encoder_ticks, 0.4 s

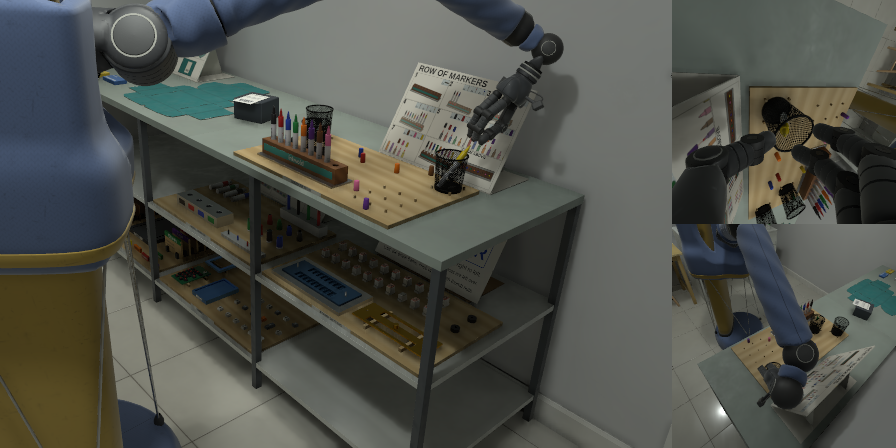R joints -28 118 -50 55 -43 91 -60, 301 -1047 964, -3 53 -85, -60 67 44, 32, tips 0 -22 176, 15 45 178, -15 21 178. Torso joints 610. Base. Camera -1261 -479 1462, 90 -11 -43, -11 -99 4
1731,3392,1476,2670,1562,3086,1360,32,0,-22,176,15,45,178,-15,21,178,610,0,0,2048

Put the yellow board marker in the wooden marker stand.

1752,3392,1474,2688,1551,3063,1357,31,0,-21,176,15,45,178,-15,20,178,610,0,0,2048
